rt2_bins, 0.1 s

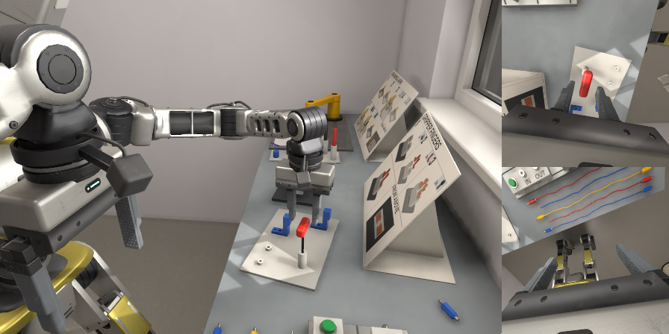R 320 -159 328, 0 0 -100, 0 -100 0, 110. L 465 261 150, 0 0 -100, -99 11 0, 40. Base. Camera 564 -375 577, -29 85 -43, 95 30 -4

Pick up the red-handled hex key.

0 128 128 128 128 128 128 0 128 128 122 128 128 128 163 128 128 128
